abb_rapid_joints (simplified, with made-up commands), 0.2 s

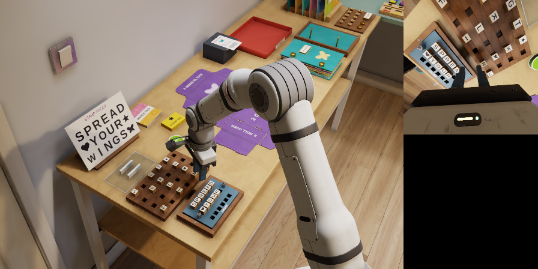R joints 27 35 105 0 40 -86, 532 -236 71, 0 0 -100, 86 -51 0, 27. Torso joints 478. Base. Camera 99 466 993, 38 -63 -68, -84 -54 2
MoveAbsJ [26.6,35.0,105.1,0.3,39.7,-86.5], v10, fine, tool0;
g_MoveTo 26.7;
Set_torso [478.3];
Set_base [0.0,0.0,0.0];

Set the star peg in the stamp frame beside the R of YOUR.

MoveAbsJ [24.8,40.7,94.0,0.1,45.2,-60.6], v300, fine, tool0;
Set_base [0.1,0.0,0.0];
